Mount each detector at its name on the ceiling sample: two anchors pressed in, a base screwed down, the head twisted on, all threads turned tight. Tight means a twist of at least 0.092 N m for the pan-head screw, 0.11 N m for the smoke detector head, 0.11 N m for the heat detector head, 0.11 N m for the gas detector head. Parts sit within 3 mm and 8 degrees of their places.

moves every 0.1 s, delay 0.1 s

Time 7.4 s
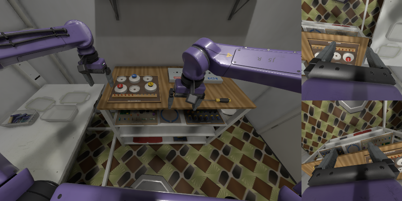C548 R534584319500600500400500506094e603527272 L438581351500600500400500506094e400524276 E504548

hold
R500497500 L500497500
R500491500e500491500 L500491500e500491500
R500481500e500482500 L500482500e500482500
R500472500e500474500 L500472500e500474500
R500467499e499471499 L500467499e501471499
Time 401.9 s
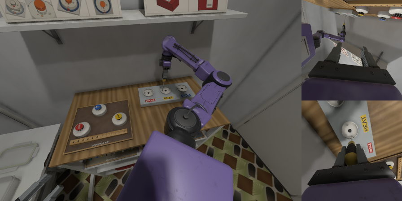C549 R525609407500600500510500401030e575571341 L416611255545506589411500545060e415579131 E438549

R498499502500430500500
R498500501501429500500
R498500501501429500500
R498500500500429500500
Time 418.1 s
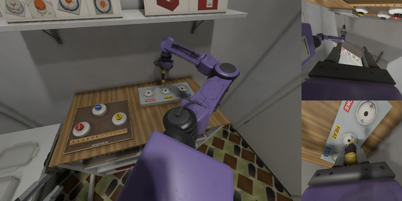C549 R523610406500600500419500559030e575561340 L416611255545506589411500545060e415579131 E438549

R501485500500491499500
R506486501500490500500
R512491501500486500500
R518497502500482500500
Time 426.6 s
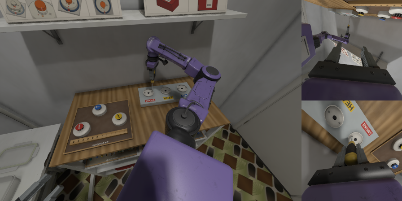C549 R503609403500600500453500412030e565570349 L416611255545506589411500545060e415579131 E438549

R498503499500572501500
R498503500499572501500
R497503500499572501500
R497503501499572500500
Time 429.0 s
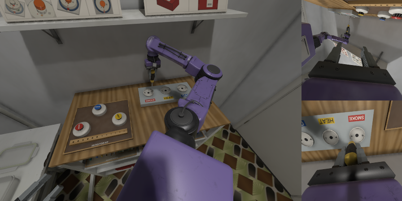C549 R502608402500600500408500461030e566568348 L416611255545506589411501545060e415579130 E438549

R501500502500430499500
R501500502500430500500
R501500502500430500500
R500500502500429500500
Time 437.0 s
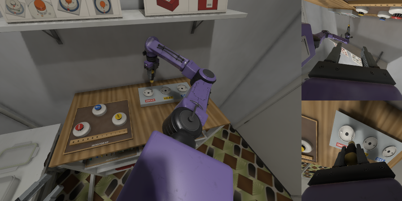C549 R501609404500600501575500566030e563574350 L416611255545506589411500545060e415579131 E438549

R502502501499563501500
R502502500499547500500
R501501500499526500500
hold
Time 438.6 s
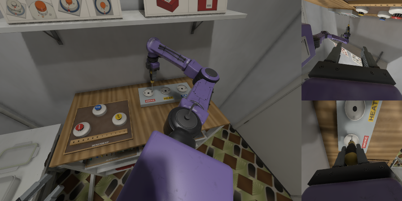C549 R503610403500600501538501408030e565572349 L416612255545506589411500545060e415579131 E438549

R500502498499566500500
R499502498499566500500
R499502498499566501500
R498502498500566500500e501493498
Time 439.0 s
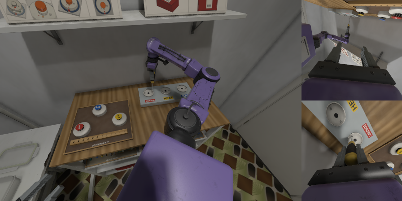C549 R503610403500600500464500407030e565571349 L416612255545506589411500545060e415579131 E438549

R498502498500566500500
R498502498499566500500
R498502499499566501500
R498502500499566501500
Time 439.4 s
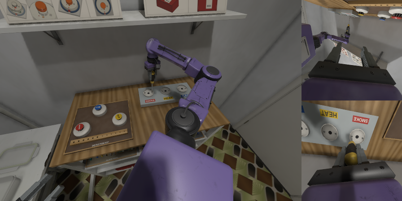C549 R502611402500600501410500457030e566569349 L416612255545506589411500545060e415579131 E438549

R497502500499566501500
R497502500500567500500
R497502501499566500500
R498502501499566500500
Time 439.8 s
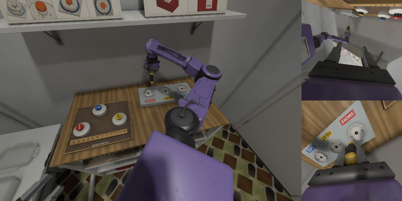C549 R501611402500600500405500532030e565568349 L416612255545506589411500545060e414579131 E438549

R498501502499562501500
R499499501500540501500
R500498500500511500500
R500497499500476500500
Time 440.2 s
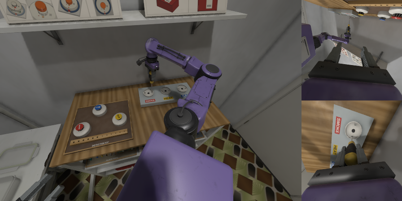C549 R501611402500600500441500581030e565567349 L416612255545506589411500545060e414579131 E438549

R501497498500451500500
R502498498500436500500
R503499499500431500500
R503500500500430500500
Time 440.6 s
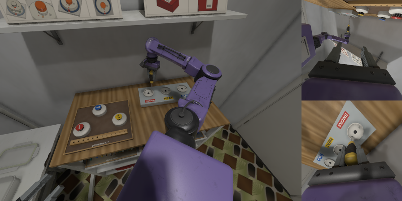C549 R501610402500600500408500540030e565568349 L416612255545506589411500545060e415579131 E438549

R503500500500430500500
R502500500500430500500
R502500501500430500500
R502499501500430500500
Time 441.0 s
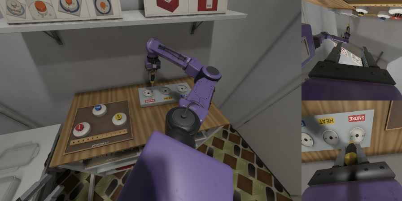C549 R502610402500600500408500461030e566570348 L416612255545506589411500545060e415579131 E438549

R502499502501430500500
R502500502501429500500
R501500502501429500500
R500500502500429500500
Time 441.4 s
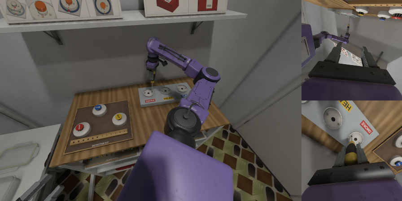C549 R503610402500600500465500406030e565571349 L416612255545506589411500545060e415579131 E438549

R499499502500430500500e498500501 Le499500500
R499499502500430500500
R499500502501430500500
R498499502501430500500
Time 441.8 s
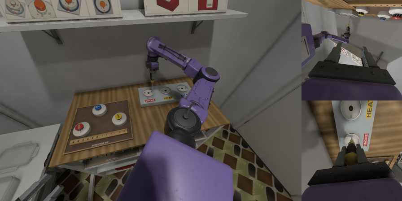C549 R503609403500600500544500410030e565571349 L416611255545506589411500545060e414578131 E438549

R498500502501430500500
R498499501500429500500
R498500501500429500500
R498500500500429500500
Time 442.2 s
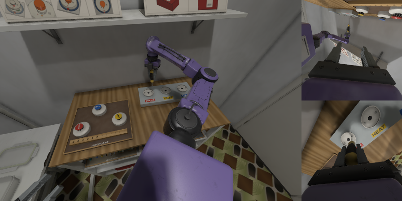C549 R502609404500600500596500471030e564572350 L416611255545506589411500545060e414578131 E438549

R497500500501430500500
R497499499500430500500
R498499498500434500500
R499501498500452500500
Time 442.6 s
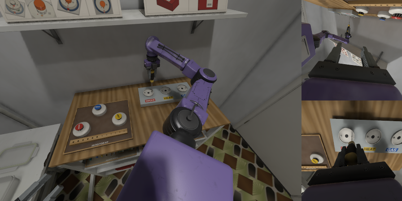C549 R501609404500600500587500549030e563573350 L416611255545506589411500545060e414578131 E438549

R500504499500477500500
R500503500500513500500
R501502501499542500500
R502502501499561500500
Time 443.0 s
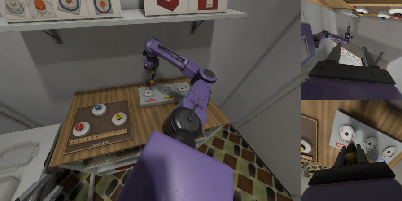C549 R501610404500600500575500566030e563574350 L416611255545506589411500545060e414578131 E438549

R502502501499564500500
R502501500500547500500
R501501500500526500500
hold
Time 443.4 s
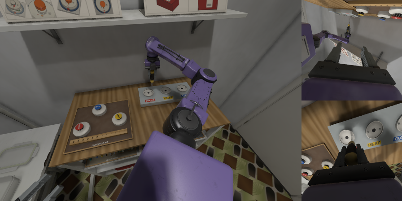C549 R502610404500600500600500508030e563573350 L416611255545506589411500545060e414578131 E438549

hold
hold
R501501500500521500500
R501501499500542500500
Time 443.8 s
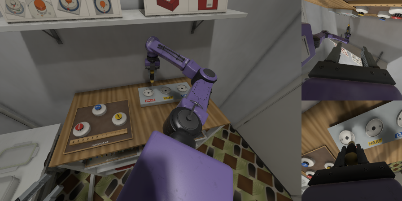C549 R502610404500600500600500503030e563573350 L416611255545506589411500545060e414578131 E438549

R502502499500559500500
R502502499499565500500e503495499
R502502499499566501500 Le501502499
R502502498499566501500
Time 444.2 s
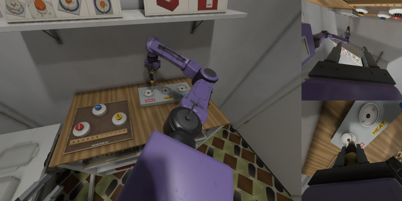C549 R502610404500600501582500443030e564573350 L416611255545506589411500545060e414579131 E438549

R501502498499566500500e503495498 Le501504499
R501502498499566500500
R500502498499566500500
R500502498499566500500
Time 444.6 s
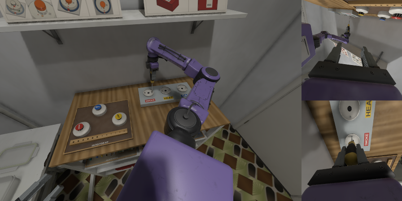C549 R503610403500600501519501402030e565571349 L416611255545506589411501545060e415579131 E438549

R499502498499565500500
R499502498499566500500
R498502498500566500500
R498502498500566500500
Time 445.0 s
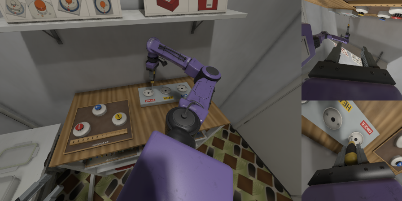C549 R503610402500600500447500415030e565570349 L416611255545506589411500545060e415579131 E438549

R498502498500566501500
R498502499499565501500
R498502500499566501500
R497502500499566501500
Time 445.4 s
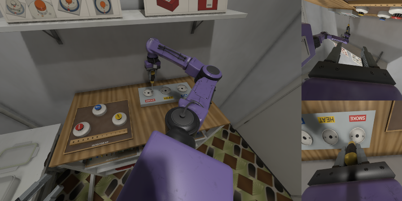C549 R502610402500600501403500476030e566569349 L416611255545506589411500545060e415579131 E438549

R497502500499566500500
R497502501500566500500
R498502501500565500500
R498501502500561501500
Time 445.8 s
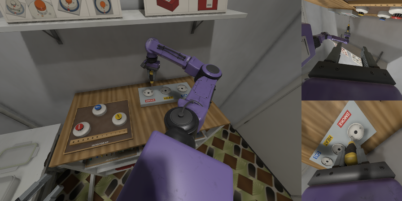C549 R501610402500600500413500549030e565568349 L416611255545506589411500545060e415579131 E438549

R499499501
R500498501499511500500
R501497500500476500500e500499500
R501497499500451500500
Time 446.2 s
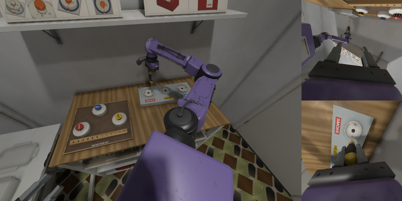C549 R501610402500600500439500579030e565567349 L416611255545506589411501545060e415579130 E438549

R502498498500436500500
R502499498500431500500
R503500499500430500500
R503500500500430500500
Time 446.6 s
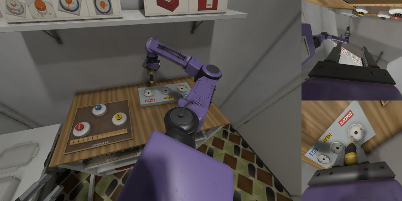C549 R502610402500600500402500521030e565568349 L416611255545506589411500545060e415579131 E438549

R503500501500430500500
R502499501500430500500
R502499501500430500500
R502500501500430500500
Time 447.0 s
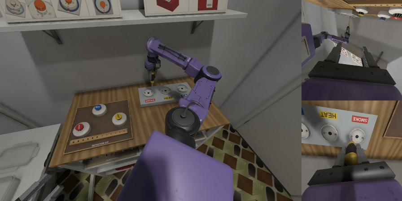C549 R502610402500600500418500443030e566569348 L416611255545506589411500545060e415579131 E438549

R501500502501430500500
R501500502501429500500
R500500502501429500500
R500500502500429500500
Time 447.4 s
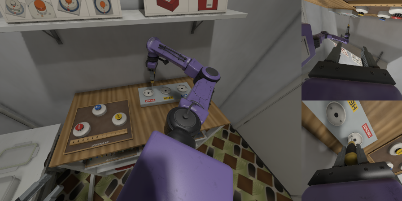C549 R503610403500600500485500401030e565571349 L416611255545506589411500545060e415579131 E438549

R499499502500430500500
R499499502500430500500
R498499502501430500500e498501502
R498500502501429500500
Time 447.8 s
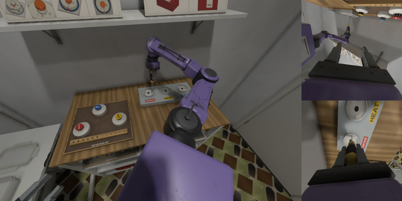C549 R503610403500600500561500421030e565573349 L416611255545506589411500545060e415579131 E438549

R498500501501429500500
R498500500500430500500
R498499500500430500500
R497499500500430500500
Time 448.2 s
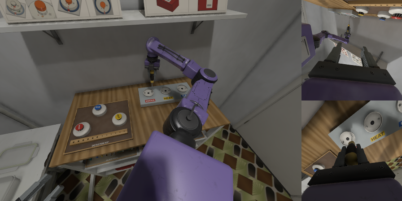C549 R502610404500600500600500490030e564573350 L416612255545506589411500545060e415579131 E438549

R497499499500429500500
R497500498500433500500
R499502498500452500500
R500503499500478500500
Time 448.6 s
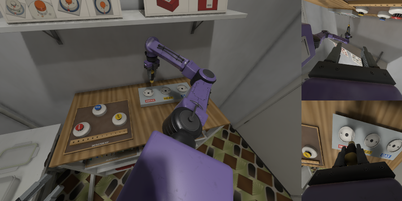C549 R501610403500600500576500564030e563574350 L416612255545506589411501545060e415579131 E438549

R501503500500514500500
R501503501500542500500
R502503501499561500500
R502502501499564500500
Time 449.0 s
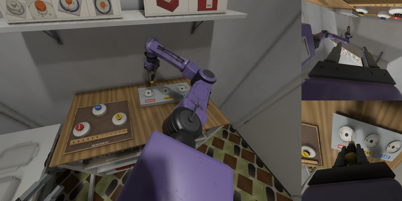C549 R501611404500600501585500552030e563575350 L416612255545506589411500545060e415579131 E438549

R502501501499547500500
R501501500500526500500
hold
hold
